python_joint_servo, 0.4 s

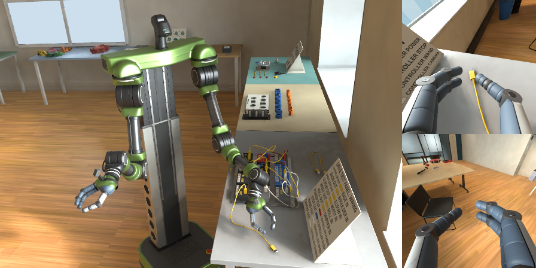R joints 38 7 128 0 -63 100, 470 -633 345, 15 -93 -35, -98 -20 9, 25, tips 0 -21 146, 12 20 147, -12 20 147. L joints -10 24 67 42 -62 37, 764 36 76, 81 -14 -57, -39 -86 -34, 24, tips 0 21 146, 12 -20 146, -12 -20 147. Torso joints 671. Base. Camera 1656 -870 1147, -75 50 -43, 57 82 -6
right.servo_j([0.662, 0.122, 2.231, 0.000, -1.102, 1.738])
right.gripper.move(0.025)
right.move_thumb(0.000, -0.021, 0.146)
right.move_index(0.012, 0.020, 0.147)
right.move_middle(-0.012, 0.020, 0.147)
left.servo_j([-0.171, 0.423, 1.177, 0.726, -1.089, 0.650])
left.gripper.move(0.024)
left.move_thumb(0.000, 0.021, 0.146)
left.move_index(0.012, -0.020, 0.146)
left.move_middle(-0.012, -0.020, 0.147)
torso.move(0.671)
base.move(0.000, 0.000, 0.000)

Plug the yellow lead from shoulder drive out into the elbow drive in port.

right.servo_j([0.671, 0.113, 2.250, 0.009, -1.107, 1.734])
left.servo_j([-0.171, 0.407, 1.209, 0.722, -1.097, 0.658])
left.gripper.move(0.023)
base.move(0.028, -0.009, 0.003)
